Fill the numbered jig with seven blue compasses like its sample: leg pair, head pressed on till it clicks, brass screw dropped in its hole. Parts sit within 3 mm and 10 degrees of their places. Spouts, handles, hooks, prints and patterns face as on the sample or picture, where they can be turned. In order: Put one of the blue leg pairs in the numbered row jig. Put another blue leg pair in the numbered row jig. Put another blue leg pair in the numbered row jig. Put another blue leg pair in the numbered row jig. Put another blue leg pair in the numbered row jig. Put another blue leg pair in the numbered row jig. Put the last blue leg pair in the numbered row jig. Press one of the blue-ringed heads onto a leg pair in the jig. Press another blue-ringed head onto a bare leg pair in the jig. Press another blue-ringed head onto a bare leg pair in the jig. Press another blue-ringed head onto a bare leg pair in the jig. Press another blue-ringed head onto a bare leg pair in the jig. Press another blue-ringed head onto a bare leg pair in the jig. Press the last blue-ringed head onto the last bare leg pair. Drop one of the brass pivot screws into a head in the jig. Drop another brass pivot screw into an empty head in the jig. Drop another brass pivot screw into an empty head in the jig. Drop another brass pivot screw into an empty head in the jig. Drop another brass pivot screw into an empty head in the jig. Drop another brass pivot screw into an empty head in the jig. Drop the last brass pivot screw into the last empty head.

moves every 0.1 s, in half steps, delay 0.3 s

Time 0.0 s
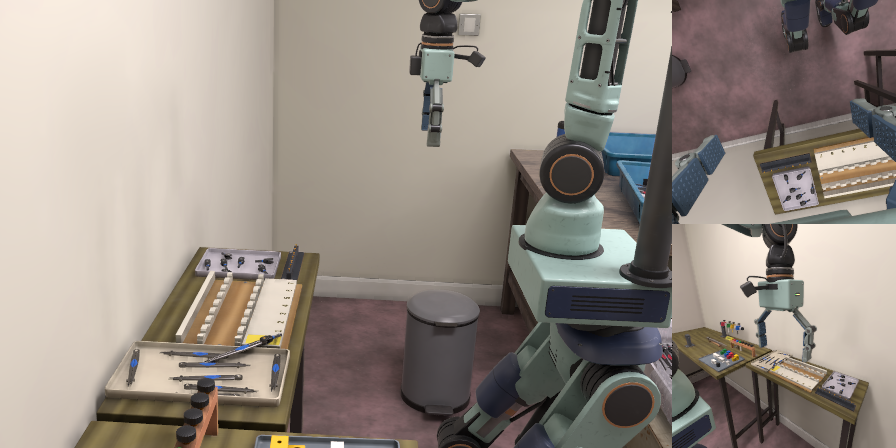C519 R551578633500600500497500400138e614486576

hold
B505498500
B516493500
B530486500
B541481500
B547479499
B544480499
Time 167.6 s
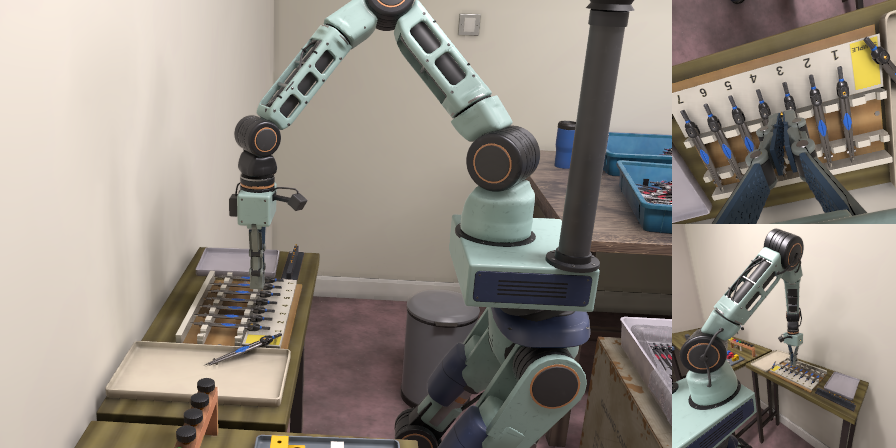C519 R466642583501600501495501400002e521512614

R498514497e493508500
hold
hold
hold
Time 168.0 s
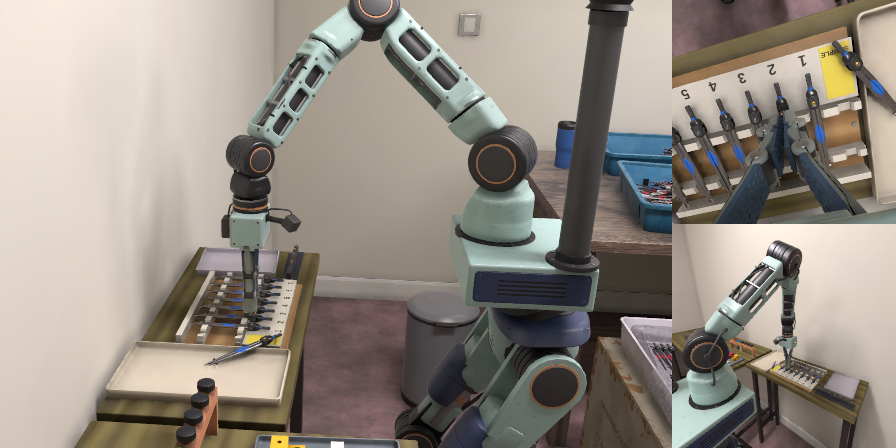C519 R465647577500600500495500400002e517515611

R500500500
R499500498
R499502496
hold
R500504500
R501506502
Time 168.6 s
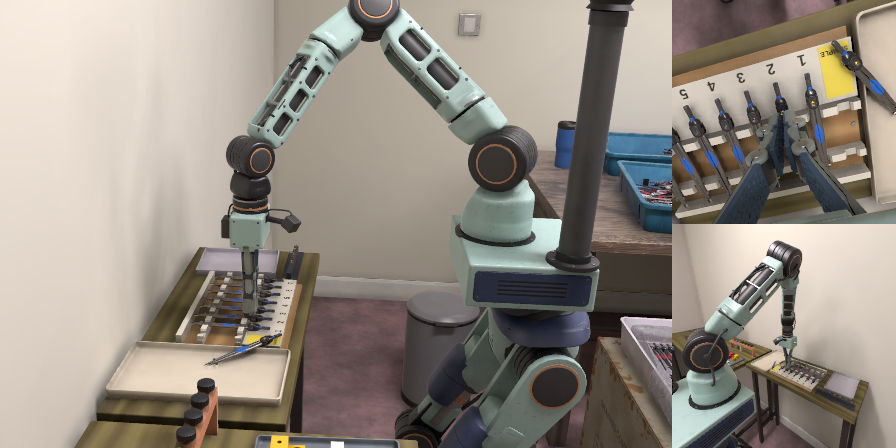C519 R465647577500600500495500400002e516515611

R500508500
R500508500
R500500500
hold
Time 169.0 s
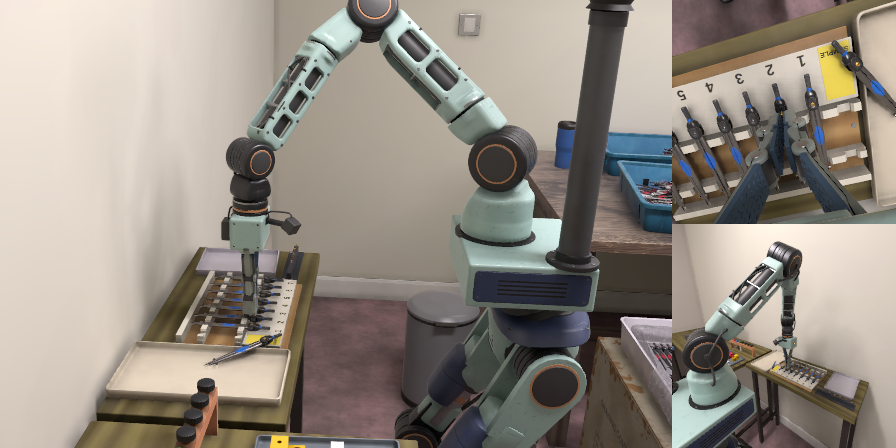C519 R465648577500600500495500400002e516516611

hold
hold
hold
hold
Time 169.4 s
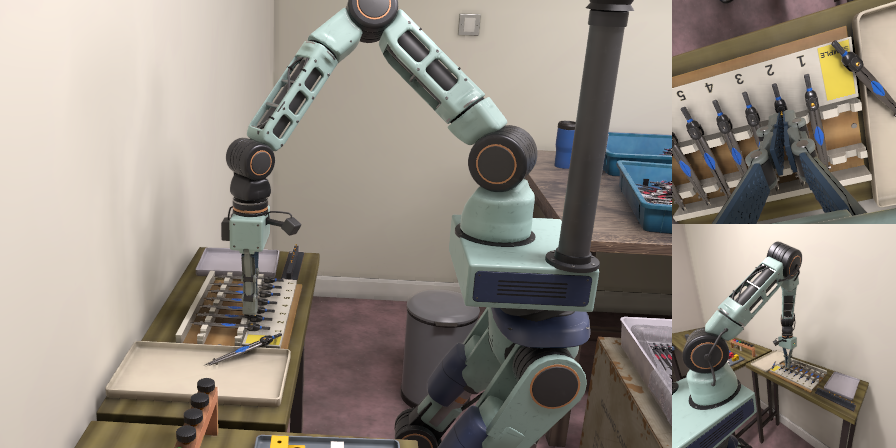C519 R465648577500600500495500400002e516516611

hold
R497498500
R497496500
hold
R500500500
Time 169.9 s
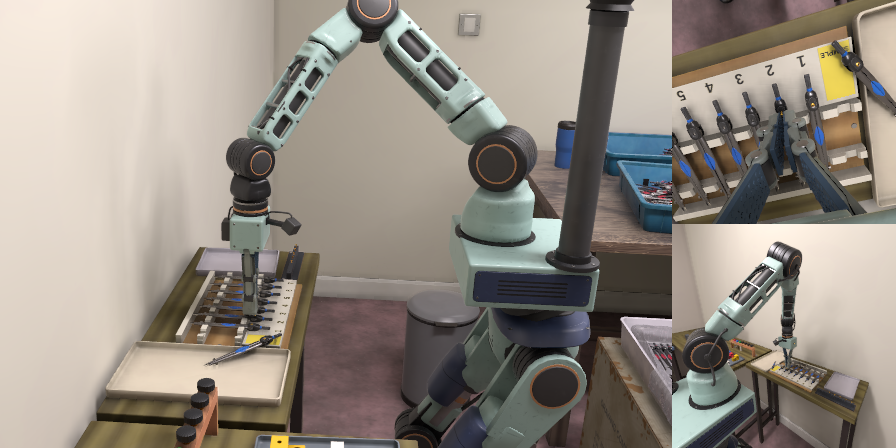C519 R465648577500600500495500400002e516516611

R500504500
R500508500
R500508500
R500506500
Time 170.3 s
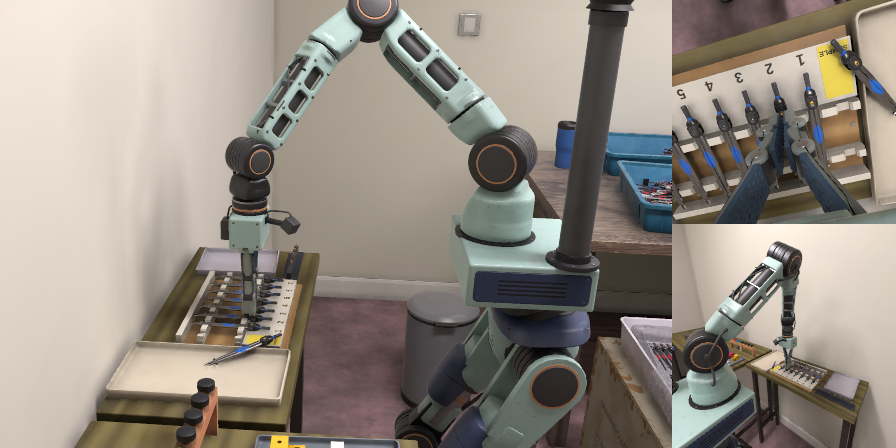C519 R465648577500600500495500400002e516516611

R500504500
hold
hold
hold
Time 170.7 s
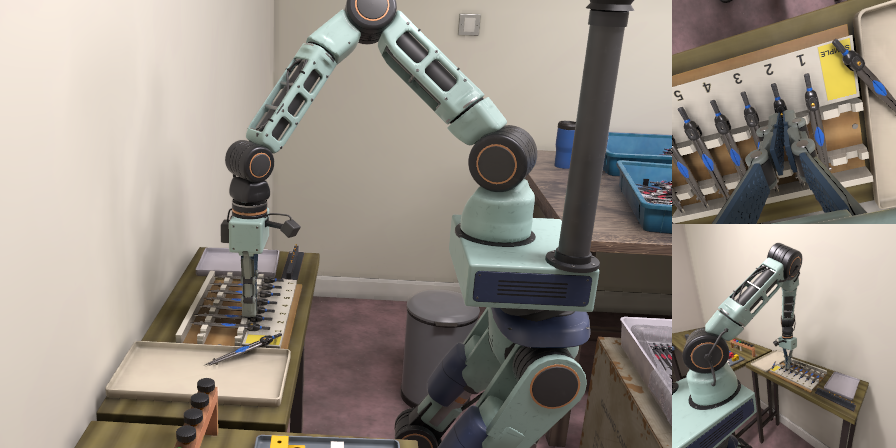C519 R465649577500600500495500400002e515517611

R500498500500500500510
R500496500500500500507
R500486500
R501474504
R506464525
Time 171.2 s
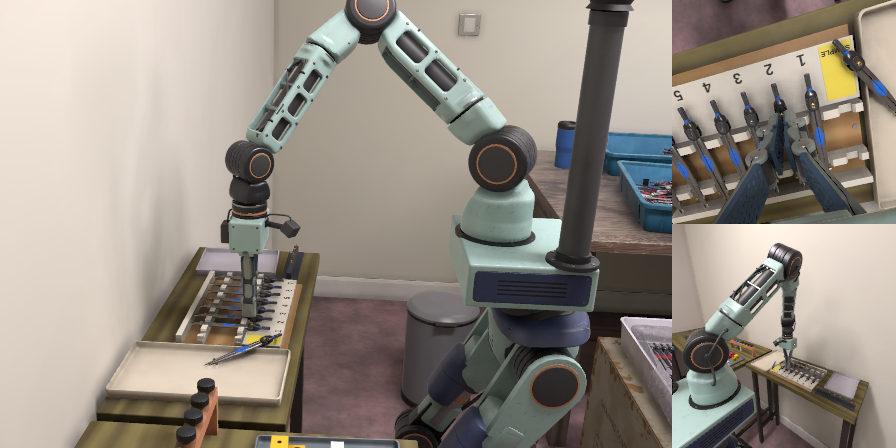C519 R465649577500600500495500400012e515516611

R511462551
R516474582
R519490607e543488553
R521498615e542494559
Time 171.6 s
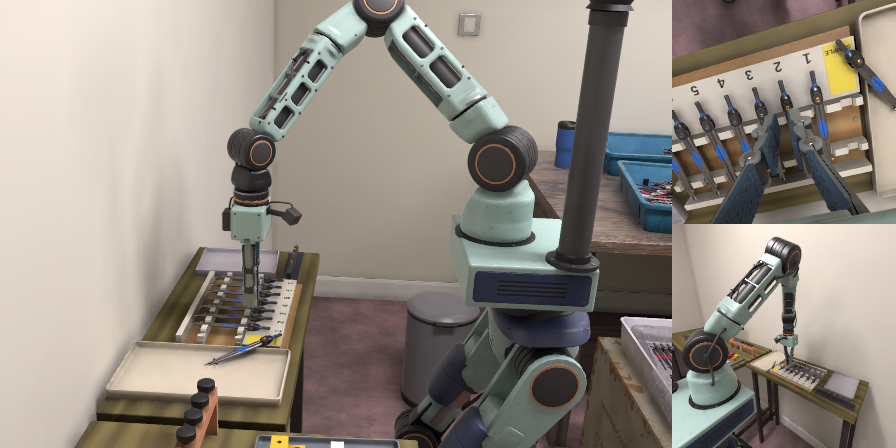C519 R466642582500600500495500400013e521512614

R523502616e541498554
R522502614e540500550
R523500619e542502549
R521500620e541504547
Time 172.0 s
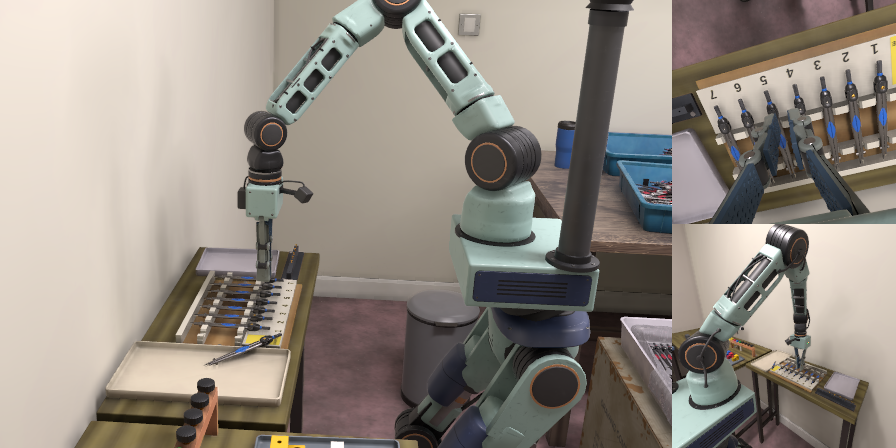C519 R471641606500600500495500400013e531510626

R521502620e538508547
R521508613e532514546
R519516597e523518540
R513528567503500500500e509520530
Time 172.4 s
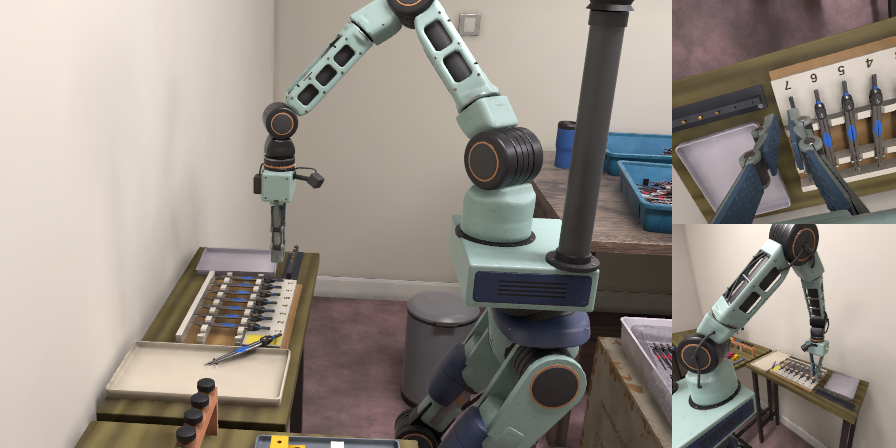C519 R476641633500600499495499400013e540511637

R505532531
R501522509
hold
hold
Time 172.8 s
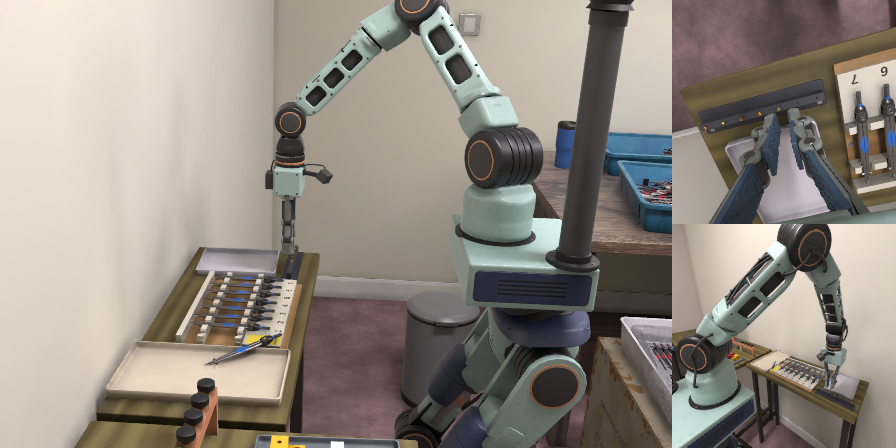C519 R479646647500600500495500400013e542516644

hold
hold
R499512498
R499524498
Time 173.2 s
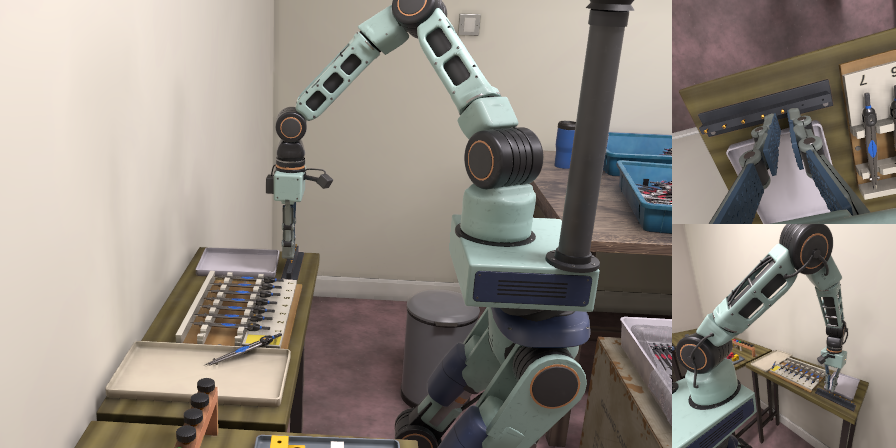C519 R479647648500600500495500400013e542516644

R500520500
hold
hold
R500498500498500501487
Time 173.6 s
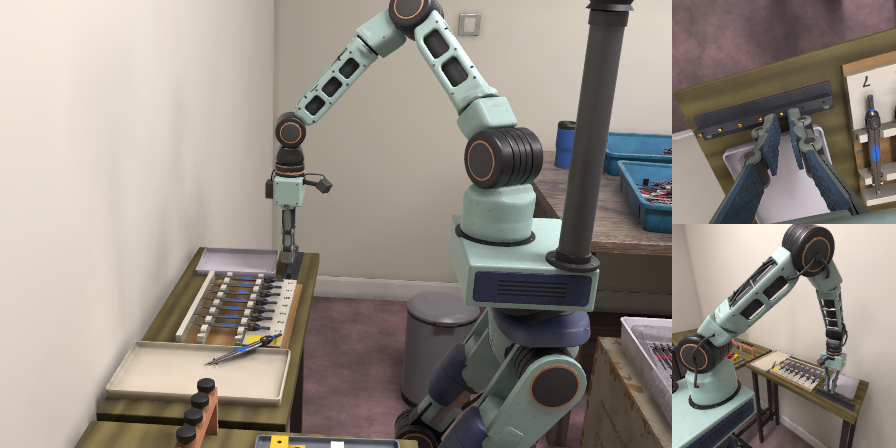C519 R479650647500600500495500400013e540518644

hold
R500500500500500500500
hold
hold
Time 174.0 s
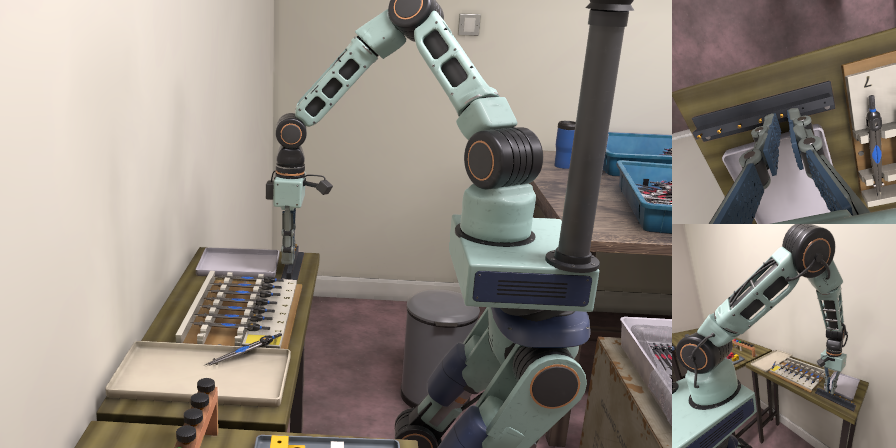C519 R479650648500600500495500400005e541518645

hold
R500498500
R500490500
R498476497
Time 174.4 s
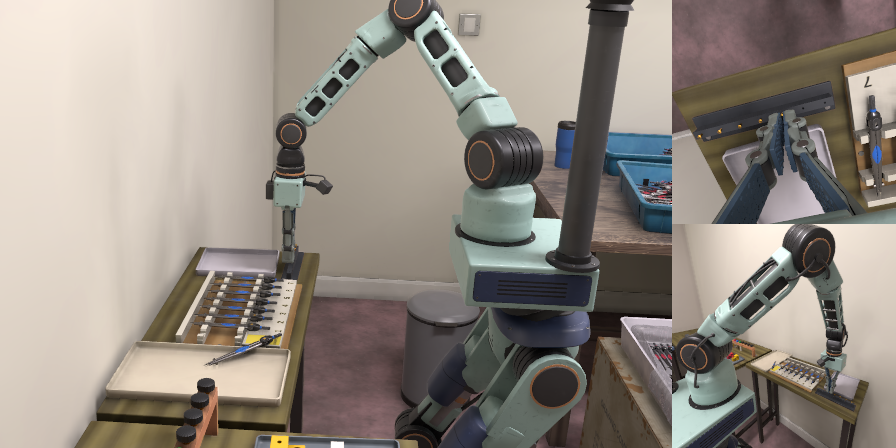C519 R479650647500600500495500400003e540518645

R496456483
R494448460
R486462422
R477486389e470484455
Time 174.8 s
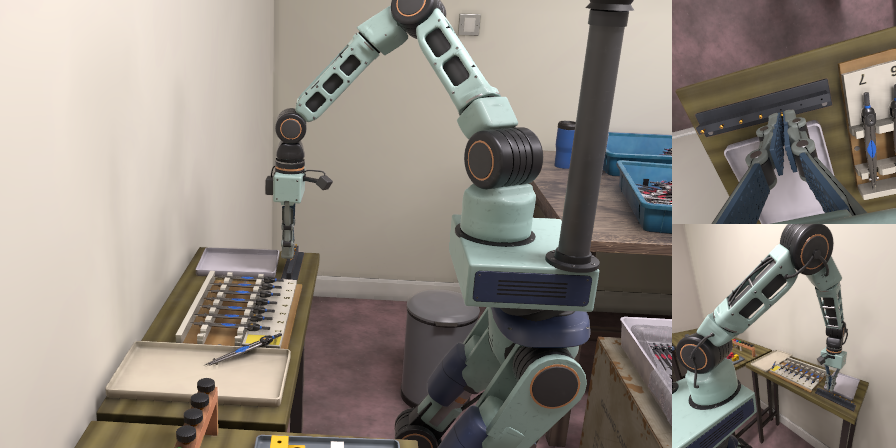C519 R478645646500600500495500400003e542515642

R472498375e458492454
R473500372e454496449
R475500371e453498448
R475502371e453504448
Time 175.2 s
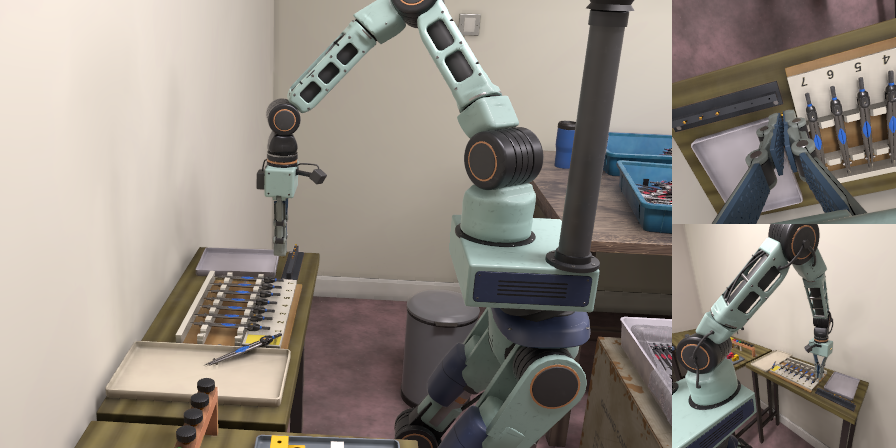C519 R474640624500600501495501400003e537510632

R472510375e449512448
R476520390e448520454
R485532427
R494536467
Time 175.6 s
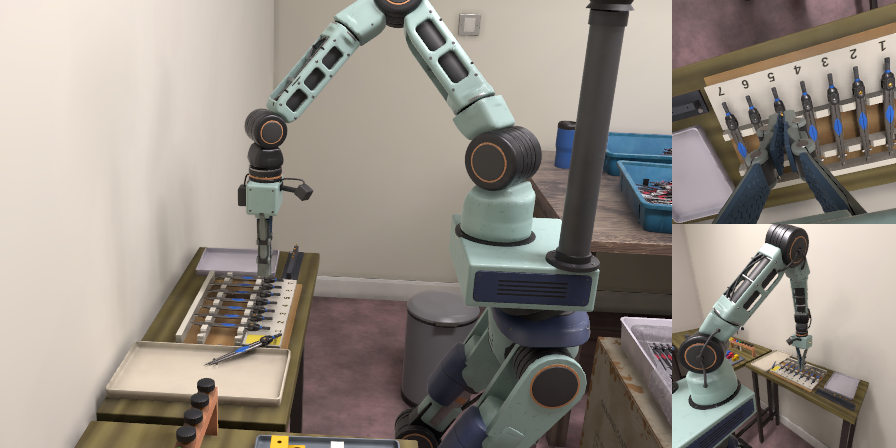C519 R468641596500600501495501400003e526510620

R499526491
R500508497500500500500
hold
R501500502
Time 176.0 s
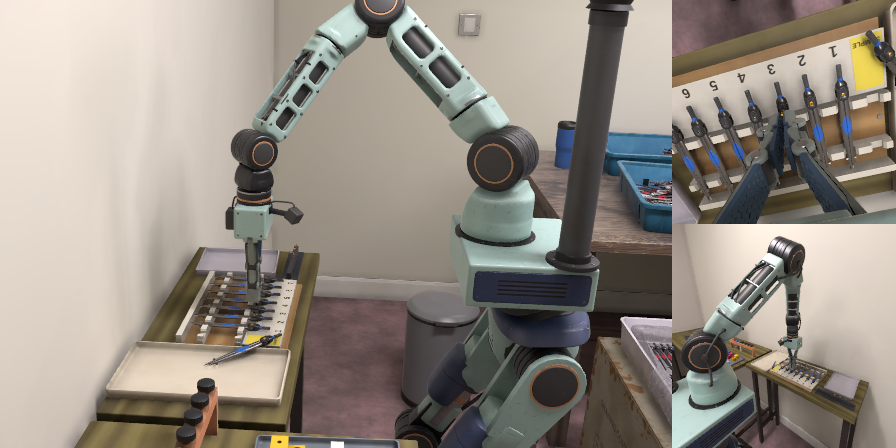C519 R465647586500600500495500400003e519514616

hold
hold
hold
R499504498
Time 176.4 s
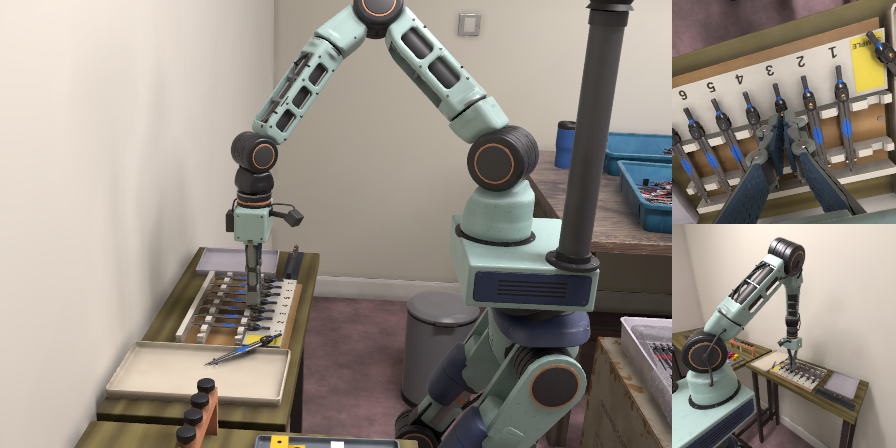C519 R466647586500600501495501400003e519514615

R499506498
R498508501
R500508500
R500506500
R500504500
